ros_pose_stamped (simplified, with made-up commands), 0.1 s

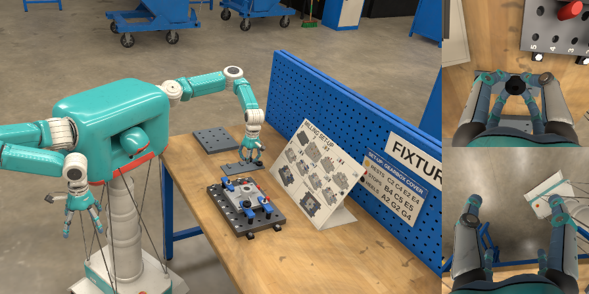R 288 -360 167, -1 0 -100, -17 98 0, 126, tips 0 -73 123, 72 0 123, 0 72 123, -72 0 123. L 405 412 95, 0 -1 -100, 40 -92 1, 27, tips 0 20 123, 20 0 123, 0 -20 123, -21 0 123. Base. Camera 1200 -866 1079, -51 68 -53, 77 63 6
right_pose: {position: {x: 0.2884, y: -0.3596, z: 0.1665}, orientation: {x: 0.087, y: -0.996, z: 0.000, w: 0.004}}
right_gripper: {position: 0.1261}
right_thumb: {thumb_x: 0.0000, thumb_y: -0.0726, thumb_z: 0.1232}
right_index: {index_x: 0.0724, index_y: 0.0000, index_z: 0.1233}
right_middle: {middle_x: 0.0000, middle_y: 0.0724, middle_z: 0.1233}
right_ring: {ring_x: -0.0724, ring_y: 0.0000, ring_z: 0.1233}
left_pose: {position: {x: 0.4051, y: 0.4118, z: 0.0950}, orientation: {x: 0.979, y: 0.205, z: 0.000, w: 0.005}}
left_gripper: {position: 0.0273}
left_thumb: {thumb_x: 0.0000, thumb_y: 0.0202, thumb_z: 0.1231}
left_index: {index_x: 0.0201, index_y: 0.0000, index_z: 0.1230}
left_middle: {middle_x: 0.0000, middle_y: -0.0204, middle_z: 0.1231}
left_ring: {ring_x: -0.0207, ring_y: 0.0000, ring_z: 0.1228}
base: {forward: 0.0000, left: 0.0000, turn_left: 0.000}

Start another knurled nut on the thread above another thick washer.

right_pose: {position: {x: 0.2890, y: -0.3597, z: 0.1663}, orientation: {x: 0.087, y: -0.996, z: 0.000, w: 0.005}}
right_thumb: {thumb_x: 0.0000, thumb_y: -0.0725, thumb_z: 0.1232}
right_index: {index_x: 0.0723, index_y: 0.0000, index_z: 0.1233}
right_middle: {middle_x: 0.0000, middle_y: 0.0723, middle_z: 0.1233}
right_ring: {ring_x: -0.0723, ring_y: 0.0000, ring_z: 0.1233}
left_pose: {position: {x: 0.4471, y: 0.3747, z: 0.1216}, orientation: {x: 0.968, y: 0.252, z: 0.000, w: 0.004}}
left_gripper: {position: 0.0124}
left_thumb: {thumb_x: 0.0000, thumb_y: 0.0059, thumb_z: 0.1165}
left_index: {index_x: 0.0004, index_y: 0.0000, index_z: 0.1130}
left_middle: {middle_x: 0.0000, middle_y: -0.0007, middle_z: 0.1130}
left_ring: {ring_x: -0.0018, ring_y: 0.0000, ring_z: 0.1130}
base: {forward: 0.0000, left: 0.0001, turn_left: 0.001}
